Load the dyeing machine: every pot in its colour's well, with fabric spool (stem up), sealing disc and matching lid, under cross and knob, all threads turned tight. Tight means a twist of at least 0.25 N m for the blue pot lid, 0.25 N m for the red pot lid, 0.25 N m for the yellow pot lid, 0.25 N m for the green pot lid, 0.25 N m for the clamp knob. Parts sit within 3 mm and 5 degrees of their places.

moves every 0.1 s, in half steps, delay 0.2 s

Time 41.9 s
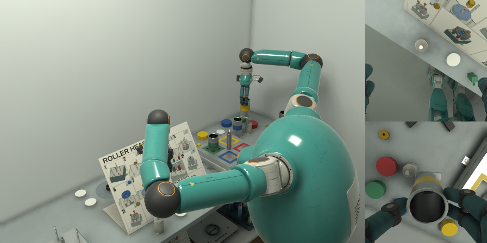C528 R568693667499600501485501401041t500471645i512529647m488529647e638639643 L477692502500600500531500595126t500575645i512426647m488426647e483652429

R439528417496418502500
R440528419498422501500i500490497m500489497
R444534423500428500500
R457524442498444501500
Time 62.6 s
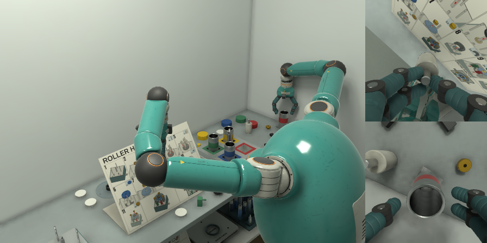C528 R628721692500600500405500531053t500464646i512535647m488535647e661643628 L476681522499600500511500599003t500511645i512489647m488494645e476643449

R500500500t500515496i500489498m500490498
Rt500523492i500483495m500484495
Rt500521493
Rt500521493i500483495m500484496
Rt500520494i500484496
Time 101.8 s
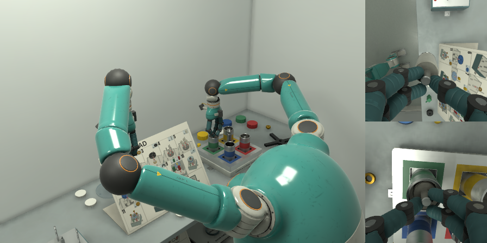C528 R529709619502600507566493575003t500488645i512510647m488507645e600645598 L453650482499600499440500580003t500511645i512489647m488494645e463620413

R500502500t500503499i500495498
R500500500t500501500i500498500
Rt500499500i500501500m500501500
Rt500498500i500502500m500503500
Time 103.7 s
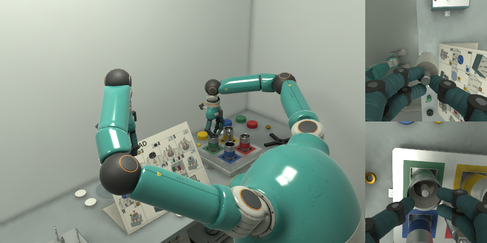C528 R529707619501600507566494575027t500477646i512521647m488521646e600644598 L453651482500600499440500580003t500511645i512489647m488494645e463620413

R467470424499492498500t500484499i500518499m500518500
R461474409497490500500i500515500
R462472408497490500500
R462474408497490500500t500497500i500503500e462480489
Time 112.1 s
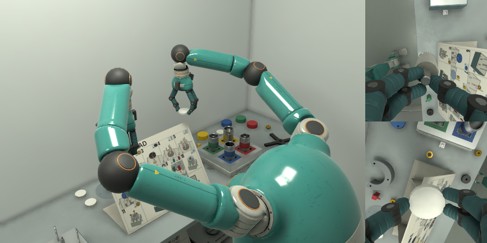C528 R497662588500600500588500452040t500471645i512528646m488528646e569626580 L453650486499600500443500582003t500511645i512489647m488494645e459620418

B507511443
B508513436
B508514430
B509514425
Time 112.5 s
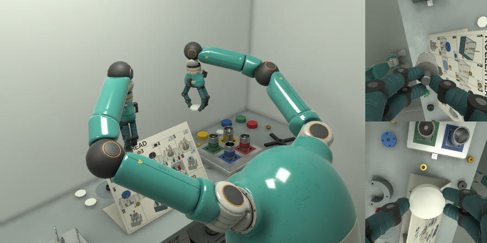C528 R513662598500600500579500439040t500471645i512528646m488528646e583626578 L452650503499600500457500590003t500511645i512489647m488494645e447619437

B510515422
B510515421
B510515421
B510515422
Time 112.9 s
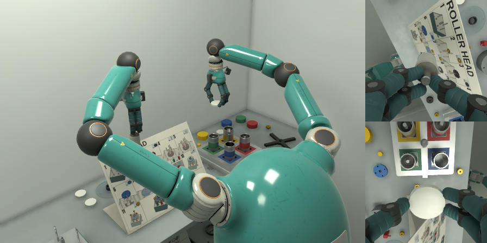C528 R537662606500600500563500422040t500471645i512528646m488528646e601626571 L457650528499600500479500598003t500511645i512489647m488494645e436619465

B509515424
B508514428
B508513434
B507512441
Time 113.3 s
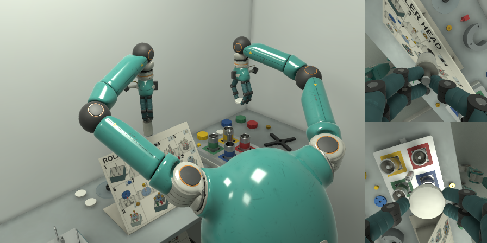C528 R563662609500600500543500410040t500471645i512528646m488528646e617626559 L467650552499600500502500600003t500511645i512489647m488494645e432619494

B506510448
B505508457
B504507467
B503505477
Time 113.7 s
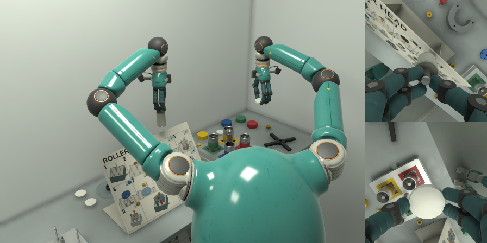C528 R582662607500600500527500404040t500471645i512528646m488528646e627626549 L478650567499600500519500598003t500511645i512489647m488494645e434619515

B502503487
hold
hold
hold
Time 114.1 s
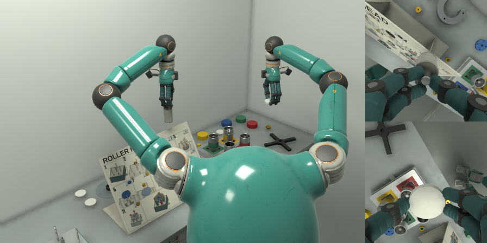C528 R589662605500600500521500402040t500471645i512528646m488528646e629626547 L482650572499600500525500597003t500511645i512489647m488494645e434619521

hold
hold
L514504506500494500500
L532510515500488500500
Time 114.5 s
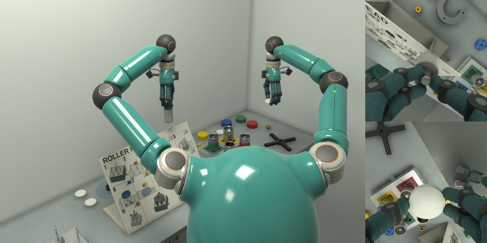C528 R589662605500600500521500402040t500471645i512528646m488528646e629626547 L482650572499600500525500597003t500511645i512489647m488494645e434619521

L555520527500480500500
L575528536500472500500
L585532542500468500500
L589532542500466500500
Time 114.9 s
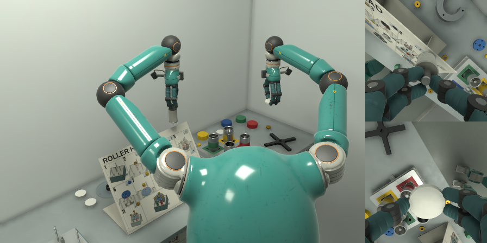C528 R589662605500600500521500402040t500471645i512528646m488528646e629626547 L491654576499600500514500599003t500511645i512489647m488494645e442619528

L589534542500466498500
L589536542500466498500
L587538542500466500500e579502538
L585542540500464500500
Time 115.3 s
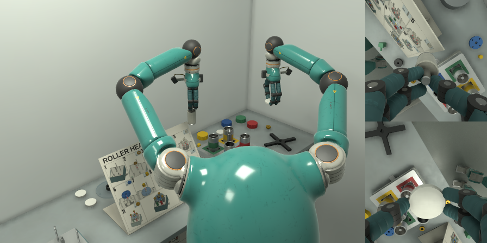C528 R589662605500600500521500402040t500471645i512528646m488528646e629626547 L510661585499600499488501599003t500511645i512489647m488494645e457620539

L581544538500464500500
L577548536500464500500
L571552534500464500500
L565558531500466500500
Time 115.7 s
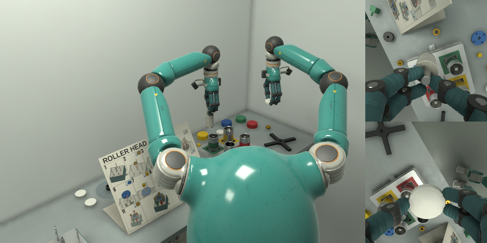C528 R589662605500600500521500402040t500471645i512528646m488528646e629626547 L529671594499600498462502593003t500511645i512489647m488494645e475623546

L555564527502466500500
L544566521502468500500
L526556513500474498500
L510540506500484498500
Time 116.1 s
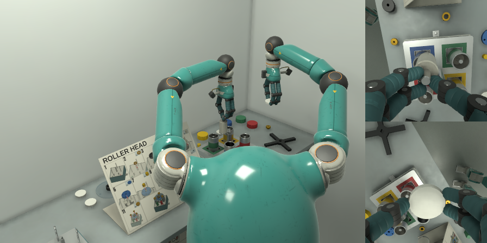C528 R589662605500600500521500402040t500471645i512528646m488528646e629626547 L542684600499600498439501579003t500511645i512489647m488494645e488630550

L502520502500492500500
hold
hold
hold
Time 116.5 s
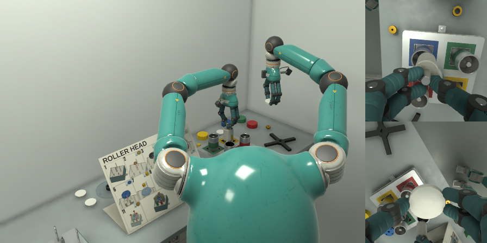C528 R589662605500600500521500402040t500471645i512528646m488528646e629626547 L544691601500600497431502572003t500511645i512489647m488494645e489633551

L508508498
L516516496
L514520496
L508518498
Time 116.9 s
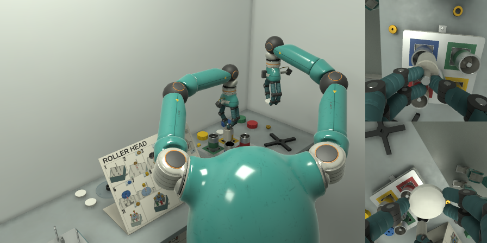C528 R589662605500600500521500402040t500471645i512528646m488528646e629626547 L545692601500600497431502572003t500511645i512489647m488494645e490633552

L504520500
L500524500
L500536500
L500548500
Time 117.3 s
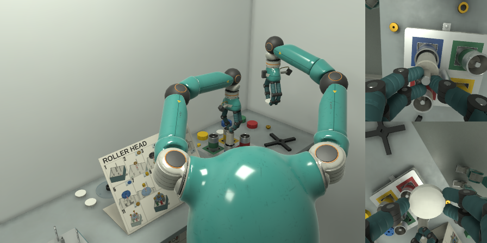C528 R589662605500600500521500402040t500471645i512528646m488528646e629626547 L547697600500600497431502573003t500511645i512489647m488494645e491636552

L500554500
L500550500
L500538500
L500524500
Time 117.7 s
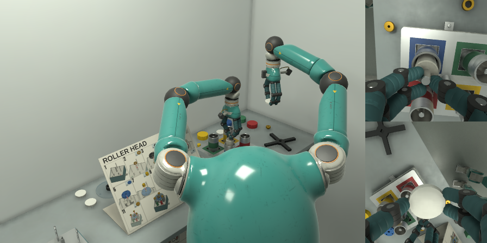C528 R589662605500600500521500402040t500471645i512528646m488528646e629626547 L547707600500600497431502573003t500511645i512489647m488494645e490641554

L500512500
hold
hold
hold
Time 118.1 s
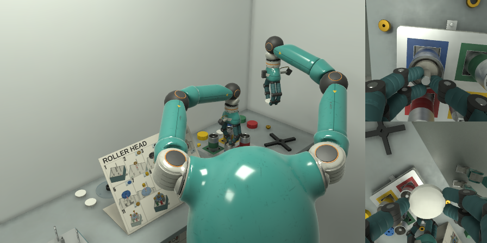C528 R589662605500600500521500402040t500471645i512528646m488528646e629626547 L547712600500600497431502573003t500511645i512489647m488494645e490642554

hold
L500498500
hold
L500498500
L500498500
hold
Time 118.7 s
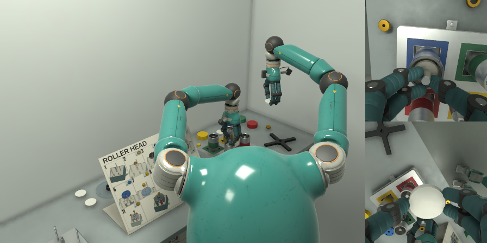C528 R589662605500600500521500402040t500471645i512528646m488528646e629626547 L547712600500600497431502573003t500511645i512489647m488494645e490642554

hold
Lt500497499i500505498
Lt500499500i500502499
Lt500501500i500499500m500499500
Lt500502500i500498500m500497500
Lt500503500i500497500m500496500
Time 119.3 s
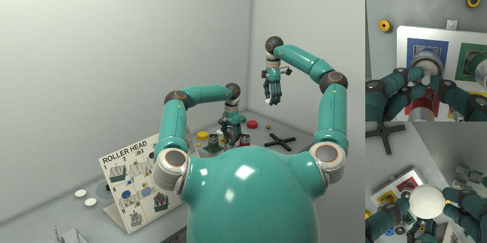C528 R589662605500600500521500402040t500471645i512528646m488528646e629626547 L547712600500600497431502573004t500512646i512488647m488493645e490642554

Lt500504500i500496500m500495500
Lt500509500i500492500m500489501
hold
Lm500492502
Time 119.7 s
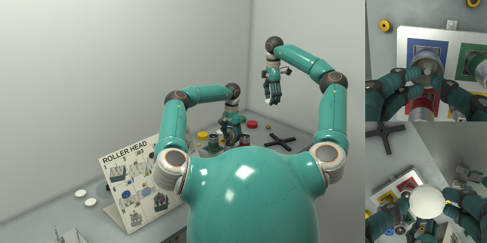C528 R589662605500600500521500402040t500471645i512528646m488528646e629626547 L547712600500600497431502573014t500517646i512484647m488488645e490642554

hold
Lm500497501
L500498500
hold
hold
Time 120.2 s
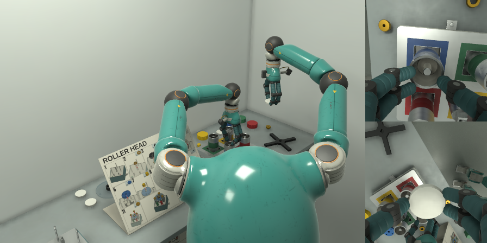C528 R589662605500600500521500402040t500471645i512528646m488528646e629626547 L547712600500600497431502573026t500522646i512479647m488479647e490642554

hold
L496478498
L488454496500496502500t500503500i500496500m500496500
L462438487500488502500t500512500i500488500m500488500
L436432479500480500500t500517500i500482500m500483500
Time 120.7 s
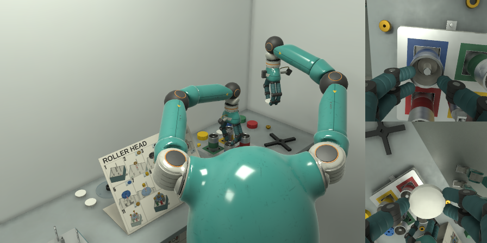C528 R589662605500600500521500402040t500471645i512528646m488528646e629626547 L546708600500600497431502572026t500522646i512479647m488479647e489639554

L420428478500476500500
L418428476500476500500
L420428476500474500500e429450462
L420428476500474500500
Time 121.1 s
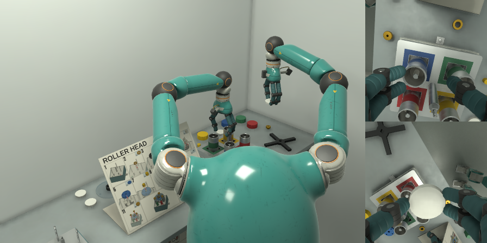C528 R589662605500600500521500402040t500471645i512528646m488528646e629626547 L532693596499600498421501561057t500538646i512463647m488464647e473629548

L420428476498476502500t500501500
L420430476498476502500
L420428476500476502500
L418430476500476502500
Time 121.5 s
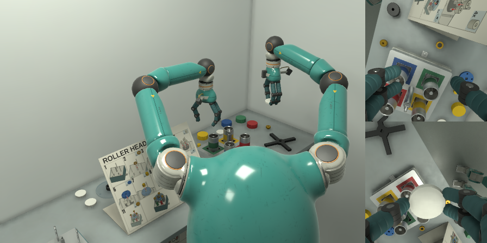C528 R589662605500600500521500402040t500471645i512528646m488528646e629626547 L515677591500600498411501545061t500540646i512461647m488462647e459620539

L417436474500474500500
L415440474500472500500
L409448474500470502500
L403458472498468502500
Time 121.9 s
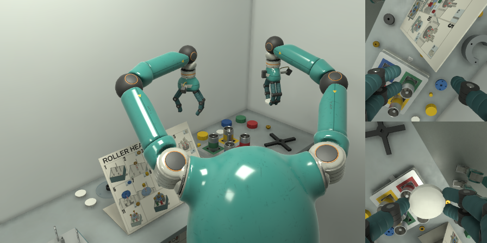C528 R589662605500600500521500402040t500471645i512528646m488528646e629626547 L497663586500600499404500527062t500540646i512461647m488462647e447615529

L399470470498468500500
L399484470500468500500e447504445
L397498470500466502500
L399512470500464502500
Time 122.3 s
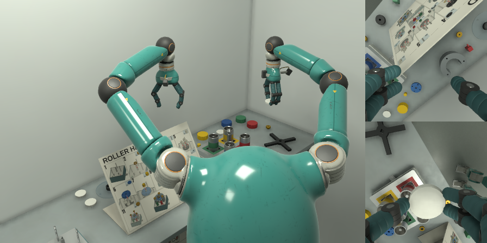C528 R589662605500600500521500402040t500471645i512528646m488528646e629626547 L476654580500600499400500503062t500540646i512461647m488462647e435615517

L401526472500466502500
L403540472500468502500
L407552474500468500500
L410558476500470500500
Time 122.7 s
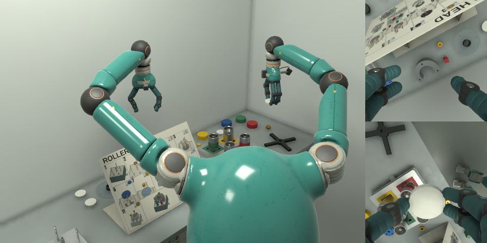C528 R589662605500600500521500402040t500471645i512528646m488528646e629626547 L453658573500600499403499477062t500540646i512461647m488462647e423622506

L417566476500472502500
L422570476500472502500
L426574478500472500500
L426580478502474500500
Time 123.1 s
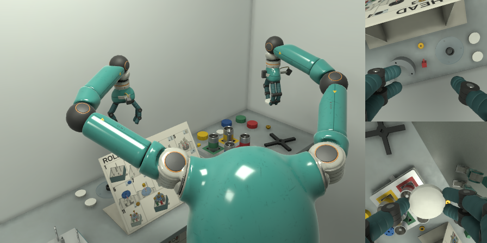C528 R589662605500600500521500402040t500471645i512528646m488528646e629626547 L434671568499600499410499456062t500540646i512461647m488462647e415630496

L428582480502476500500
L430582480500476500500
L430582480500474500500
L430582480502474500500
